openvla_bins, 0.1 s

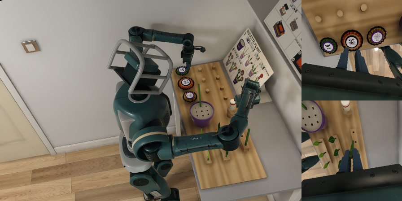R 474 43 1643, 8 50 86, 99 -17 0, 7. L 235 -210 1992, 11 64 76, -29 75 -59, 18. Base. Camera 1609, -10 -64 -76

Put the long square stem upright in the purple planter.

115 117 129 129 128 128 0 128 128 128 128 128 128 42 128 128 128
